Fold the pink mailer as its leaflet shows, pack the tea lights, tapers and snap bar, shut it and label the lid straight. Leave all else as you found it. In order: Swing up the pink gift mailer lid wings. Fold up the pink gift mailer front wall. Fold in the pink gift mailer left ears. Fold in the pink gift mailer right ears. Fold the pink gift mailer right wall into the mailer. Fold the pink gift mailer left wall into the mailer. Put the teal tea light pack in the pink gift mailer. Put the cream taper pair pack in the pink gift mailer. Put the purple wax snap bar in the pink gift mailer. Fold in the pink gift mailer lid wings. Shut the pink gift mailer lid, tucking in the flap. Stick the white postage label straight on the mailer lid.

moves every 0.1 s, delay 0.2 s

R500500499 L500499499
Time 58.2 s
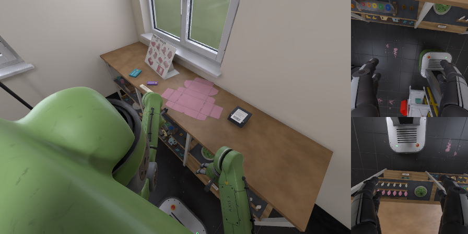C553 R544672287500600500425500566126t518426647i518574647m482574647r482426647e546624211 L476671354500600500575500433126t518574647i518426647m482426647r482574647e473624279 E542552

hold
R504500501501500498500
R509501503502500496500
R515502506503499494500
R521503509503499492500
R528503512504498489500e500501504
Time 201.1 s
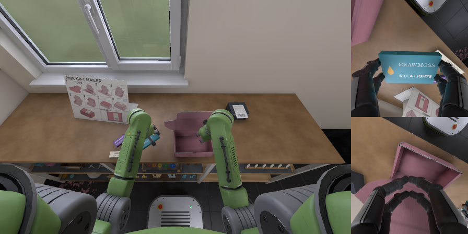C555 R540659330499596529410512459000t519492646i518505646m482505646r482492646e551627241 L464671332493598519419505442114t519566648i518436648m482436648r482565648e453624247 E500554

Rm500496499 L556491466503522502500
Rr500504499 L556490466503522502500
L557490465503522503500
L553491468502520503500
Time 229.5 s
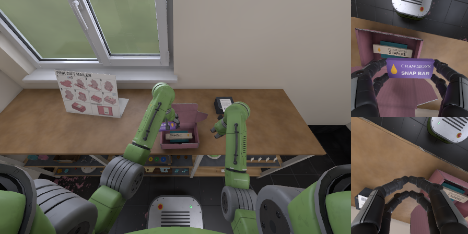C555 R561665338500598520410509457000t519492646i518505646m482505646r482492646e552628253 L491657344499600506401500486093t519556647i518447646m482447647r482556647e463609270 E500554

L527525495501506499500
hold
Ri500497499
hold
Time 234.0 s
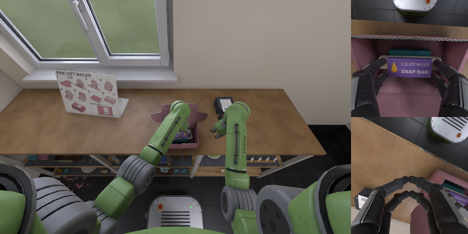C555 R561665338500598520410509457000t519492646i518505646m482505646r482492646e552628253 L507680346500600508400501497104t518560647i518441648m482440647r482560647e469618274 E500554

Li500501500m500501500r500499500
L499498499t500494500i500504500m500503500r500496500
L499490499t500489500i500509500m500508500r500491500
L500482499t500489500i500513500m500513500r500487500
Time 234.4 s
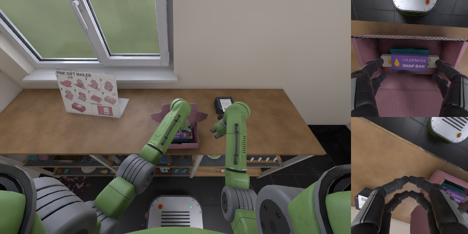C555 R561665338500598520410509457000t519492646i518505646m482505646r482492646e552628253 L507678346500600507400500497109t518563646i518437646m482437646r482563646e469617274 E500554

L500485499t500493500i500513500m500513500r500487500
Rt500503499 Lt500496500i500513500m500513500r500487500
Ri500496498 Lt500496500i500513500m500513500r500487500
Lt500495500i500512500m500513500r500487500
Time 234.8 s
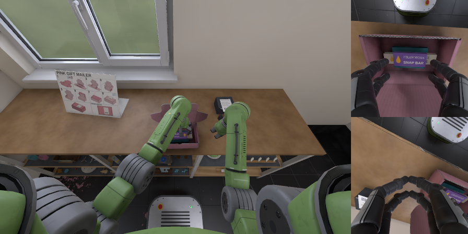C555 R561665338500598520410509457000t519492646i518505646m482505646r482492646e552628253 L507673347500600508400501497085t518551646i518450646m482449646r482550646e470615274 E500554

L499499499t500493500i500512500m500512500r500488500
R499494499e500495500 L499495499t500491500i500512500m500512500r500488500e500496501
R499487499e500488500 L499487499t500490500i500512500m500512500r500488500e500489501
R499482499e500482501 L500482499t500488500i500505500m500505500r500495500e500483501
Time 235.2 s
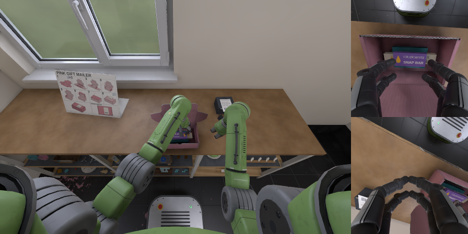C555 R561665338500598520410509457000t519492646i518505646m482505646r482492646e552628253 L507673346500600507400500497064t518545646i518465646m482465646r482535646e470615274 E500554

R500483499e500484501 L500483499t500488500i500505500m500504500r500495500e500483501
R500489499t500502499e500490501 L499490499t500489500m500503500e500489501
Lt500497499i500508498m500508498r500492498
Lt500501500i500501500m500500501r500500501
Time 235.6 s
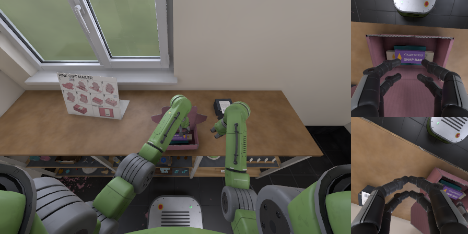C555 R561665338500598520410509457000t519492646i518505646m482505646r482492646e552627253 L507673347500600507400501497040t518530646i518474646m482474646r482525646e470615274 E500554

Lt500499500i500501500m500501500r500499500
Lt500488498i500513496m500513496r500487496
Lt500498500i500499500m500499500r500501500
Lt500500501i500496501m500496501 B494496501
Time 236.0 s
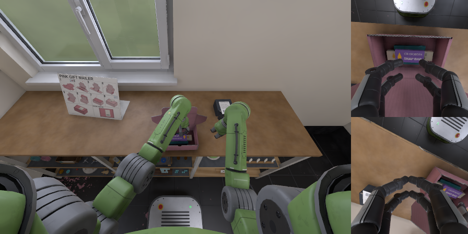C555 R561665338500598520410509457000t519492646i518505646m482505646r482492646e552628253 L507673347500600507400500497032t518527646i518478646m482477646r482522646e470615274 E500554

B482490504
Lm500497501 B469482507
B462478509
B463479508
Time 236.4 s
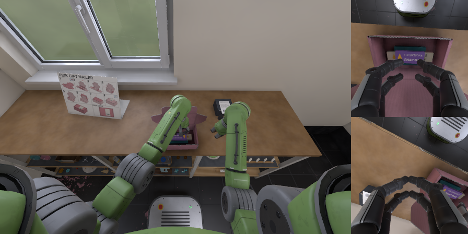C555 R561665337501598519410509457000t519492646i518505646m482505646r482492646e553627250 L508674345501600507400501497028t518523646i518479646m482478646r482522646e471615272 E500554

B472485506
B487493503
hold
Ri500497499
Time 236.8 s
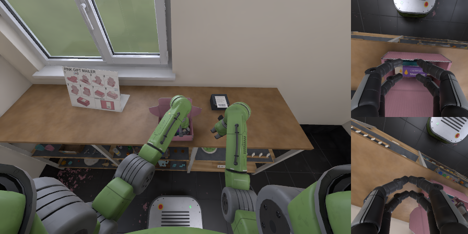C555 R560664339500598521410509457000t519492646i518505646m482505646r482492646e550628256 L506672348500600508400500497029t518523647i518478646m482477647r482523646e468615277 E500554

hold
hold
hold
hold
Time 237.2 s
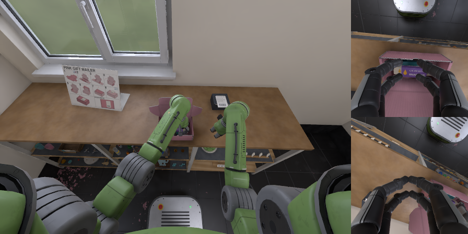C555 R561665338501598519410509457000t519492646i518505646m482505646r482492646e553627251 L507674346501600507400501497029t518523647i518478646m482477647r482523646e470615272 E500554

hold
hold
hold
R497499503500499500500 L495498502500502500500
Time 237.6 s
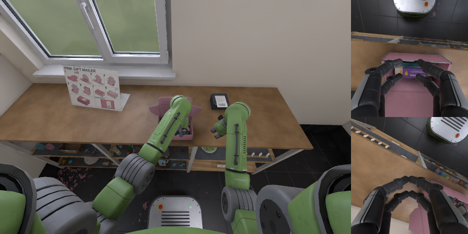C555 R561665339500598520410509457000t519492646i518505646m482505646r482492646e551628254 L507673347500600508400500497029t518523647i518478646m482477647r482523646e469615276 E500554

R491493512499491498500t500500499i500499499m500499499r500501499 L481487504500514501500
R484487522499483497500t500493500i500508500m500509500r500493500 L465475508501528502500
R479483530498479496500t500486501i500517501m500518501r500485501 L455470512501535503500
R478484532498478496500t500486501i500518501m500518501r500484501 L452470513501536503500
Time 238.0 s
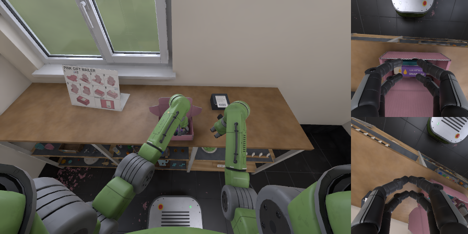C555 R560664340500598519412509453000t519491646i518505646m482505646r482492646e552627255 L504671347500600507400500505029t518523647i518478646m482477647r482523646e469615274 E500554

R478484534498477496500r500489501 L452470514501536504500
R479485533498478496500t500497500m500505500r500496500 L453470515501536504500
R479484532498478497500i500502500m500501500r500499500 L455470515500536504500
R479484531499478497500 L457471518500537504500
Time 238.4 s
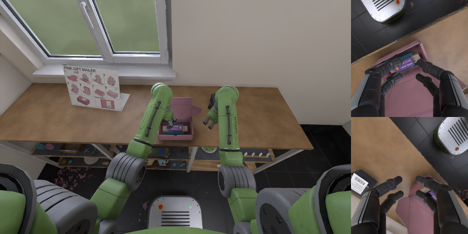C555 R551658354500599516432512428029t519477647i518522647m482523647r482477646e551622271 L486659353501600509415496553029t518523647i518478646m482477647r482523646e462613275 E500554

R479483531499478497500 L467478527501538504500
R480484531499478497500t500501500 L480486538501538504500
R480484532499478498500i500499500m500499500r500501500 L492493548501537504500
R481486530499479498500 L499497551502534504500
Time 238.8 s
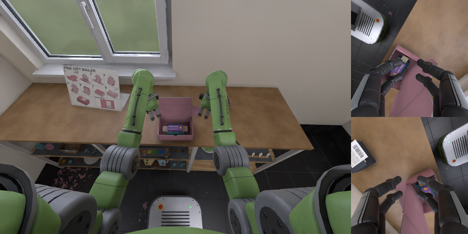C555 R543652367500599512459511410031t519476647i518524647m482524647r482476646e548615287 L469648362501600509454492588029t518523647i518478646m482477647r482523646e458609283 E500554

R488490519499487499500 L502499533502522503500
L502498511
R500498496501499500500
hold
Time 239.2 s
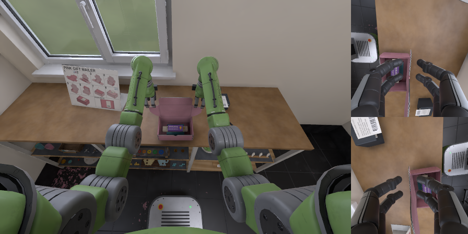C555 R535647378500600509485509402030t519477647i518523647m482523647r482477646e544607298 L467647379501600509498491600029t518523647i518478646m482477647r482523646e458604298 E500554

R500498497 L501499497
hold
hold
R500501501 L500501501
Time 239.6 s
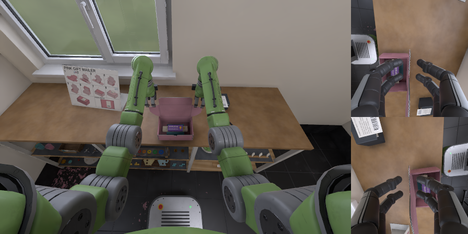C555 R535646379500599510486510402030t519477647i518523647m482523647r482477646e544607299 L467646380500599511499489599029t518523647i518478646m482477647r482523646e458605300 E500554

R501501500 L501501500
L501500499
hold
hold
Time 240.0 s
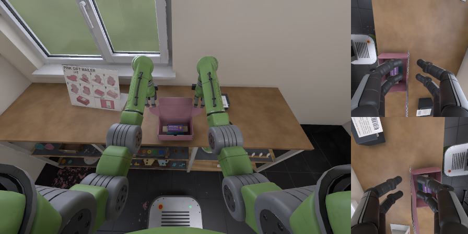C555 R535647379500600510486510401030t519477647i518523647m482523647r482477646e544607298 L467647380500599510499490599029t518523647i518478646m482477647r482523646e459605299 E500554

hold
R499510501 L499511501500501500500
R499522502 L499522502499501500500
R499528502 L499528502499501500500
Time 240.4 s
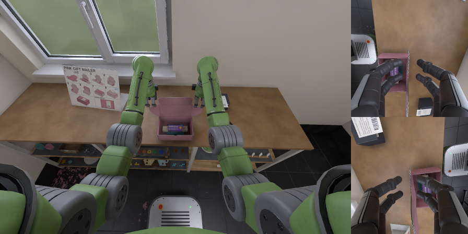C555 R536647379500599510486510402030t519477647i518523647m482523647r482477646e544607299 L467647380500599510499490599029t518523647i518478646m482477647r482523646e459605300 E500554

R499527502500499500500 L499527502
R500526501 L499527501
R500525501500500500500 L500524500
R500515500 L500515499
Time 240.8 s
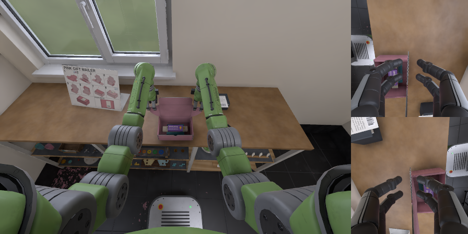C555 R535657380500600509486509401030t519477647i518523647m482523647r482477646e544611299 L467658381500600509500491600029t518523647i518478646m482477647r482523646e458609300 E500554

R500505499
hold
hold
hold
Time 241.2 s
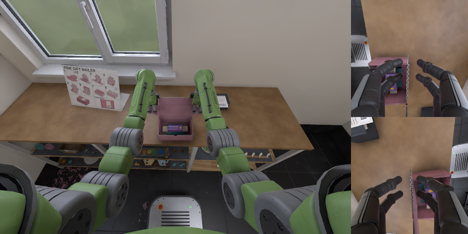C555 R535664381500600509486509401030t519477647i518523647m482523647r482477646e544614299 L467665382500600509500491600029t518523647i518478646m482477647r482523646e458612299 E500554

hold
R500499498
R500498496 L500497497
hold
hold
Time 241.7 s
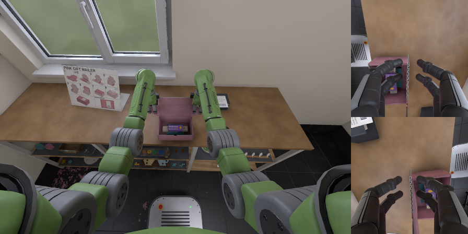C555 R535664381500600509486509401030t519477647i518523647m482523647r482477646e544614299 L467664382500600509500491600029t518523647i518478646m482477647r482523646e458612299 E500554

L500499498
hold
Rt500501500i500499500m500499500 Lt500499500m500501500r500499500
Rt500505500i500495500m500495500r500504500 Lt500495500i500504500m500505500r500496500
Ri500495500
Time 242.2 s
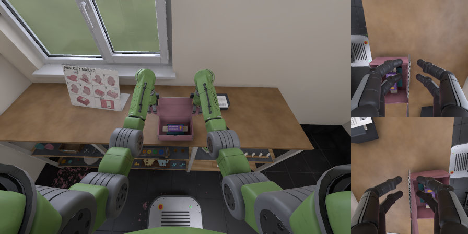C555 R535664380500600509486509401029t519477647i518523647m482523647r482477646e544614298 L467664382500600509500491600029t518523647i518478646m482477647r482523646e458612299 E500554

Rt500505500i500495500m500495500r500504500 Lt500495500i500504500m500505500r500496500
Rt500505500i500495500m500495500r500504500 Lt500495500i500504500m500505500r500496500
Rt500505500i500495500m500495500r500504500 Lt500495500i500504500m500505500r500496500
Rt500505500i500495500m500495500r500504500 Lt500495500i500504500m500505500r500496500
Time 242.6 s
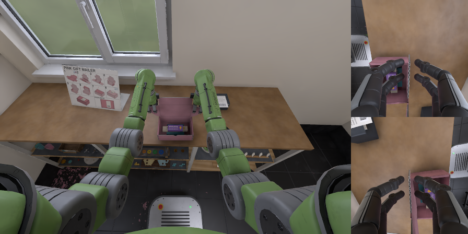C555 R535664380500600509486509401018t519483646i518518647m482518647r482481646e544614298 L467664381500600509500491600019t518517647i518482646m482482647r482518646e458612299 E500554

Rt500505500i500495500m500495500r500504500 Lt500495500i500504500m500505500r500496500
Rt500505500i500495500m500495500r500504500 Lt500495500i500504500m500505500r500496500
Rt500505500i500494500m500495500r500504500 Lt500495500i500504500m500505500r500496500
Rt500505500i500494500m500495500r500505500 Lt500495500i500504500m500505500r500495500
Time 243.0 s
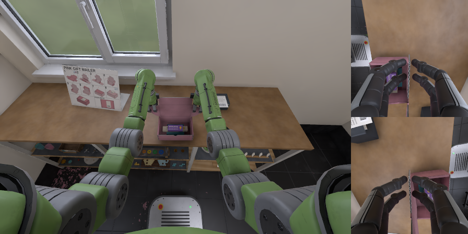C555 R535664380500600509486509401006t519489647i518512647m482512647r482486646e544614298 L467664381500600509500491600008t518510647i518486646m482488647r482514646e458612299 E500554

Rt499500500i500495500m500499500r500505500 Lt500496500i500504500m500501500r500495500
Rt500500499i500499499r500505500 Lt500500499i500504500r500495500
Rt500500499r500505500 Lt500501499i500499500r500495500
Rt500504499i500494498m500495498r500502499 Lt500492496i500509496m500512495r500491496
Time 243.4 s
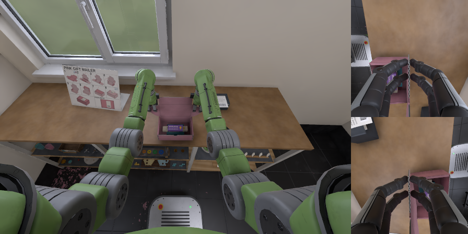C555 R535664380500600509486509401001t518491647i518508648m482509647r482491647e544614298 L467664382500600509500491600001t518506647i518490647m482490647r482508647e458612299 E500554

Rt500513494i500480490m500481491r500515492 Lt500481491i500522488m500525487r500480488
Rt500521488i500468481m500469481r500527483 Lt500475486i500534479m500536477r500469478
Rt500526484i500464475m500465476r500532477 Lt500476486i500534478m500536476r500468478
Rt500525485i500465476m500466477r500532478
